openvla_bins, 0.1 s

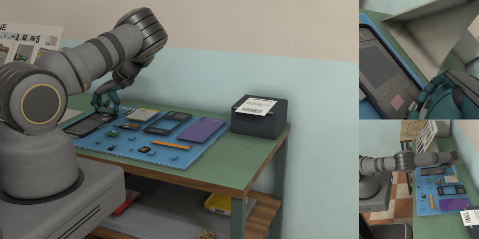R -213 -15 1276, -2 92 38, -93 -16 33, 8, tips 15 24 91, 15 54 92, 5 37 62. Base. Camera 1278, -3 -93 -36

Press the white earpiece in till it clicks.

128 127 128 127 137 128 26 128 128 128 128 128 128 128 128 128 128 128 128
